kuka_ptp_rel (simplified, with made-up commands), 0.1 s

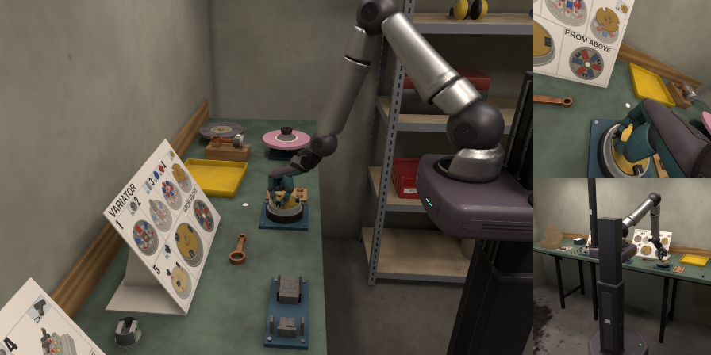R joints 39 51 12 114 2 -23 -6, 504 -193 79, 8 9 -99, 88 -48 3, 5, tips 14 32 124, 16 59 126, 7 45 63, -10 43 56, -22 42 51. Torso joints 839. Base. Camera 443 925 709, 8 -89 -44, -100 -9 0

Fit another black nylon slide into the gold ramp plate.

PTP_REL {A1 -0.01, A2 0.06, A3 -0.01, A4 -0.01, A5 -0.01, A6 -0.05, A7 0.00}
GRIP(0.0)
